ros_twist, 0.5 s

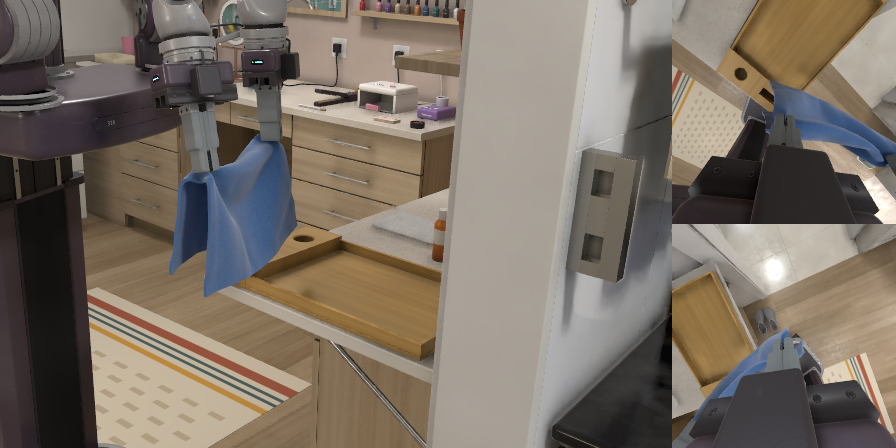R 381 -206 1065, 26 -16 -95, -49 -87 1, 3. L 369 -6 1067, 8 1 -100, 23 -97 1, 3. Base. Camera 896 -1008 1311, -36 87 -32, 92 40 4

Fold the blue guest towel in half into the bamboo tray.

right_twist: {linear: {x: 0.143, y: 0.002, z: 0.015}, angular: {x: 0.02, y: 0.03, z: 0.68}}
right_gripper: {position: 0.001}
left_twist: {linear: {x: 0.006, y: -0.032, z: 0.015}, angular: {x: -0.02, y: 0.06, z: 0.68}}
left_gripper: {position: 0.000}
cmd_vel: {linear: {x: 0.000, y: 0.000}, angular: {z: 0.000}}
